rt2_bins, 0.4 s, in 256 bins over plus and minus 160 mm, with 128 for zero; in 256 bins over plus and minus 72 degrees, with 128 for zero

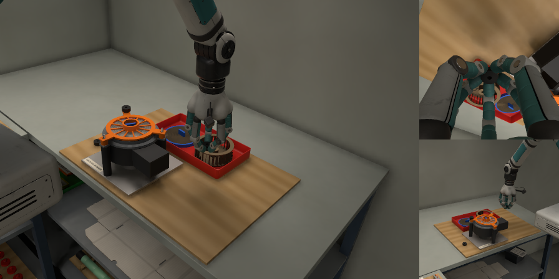R 587 -65 151, 0 -1 -100, 35 94 0, 19, tips 0 -17 146, 17 -6 145, 11 15 146, -11 14 146, -17 -5 146. Base. Camera -59 -485 652, 71 46 -53, 58 -81 7

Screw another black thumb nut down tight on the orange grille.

0 125 175 151 128 128 214 248 128 128 128 128 128 128 128 128 128 128 128 128 128 128 128 128 128 128
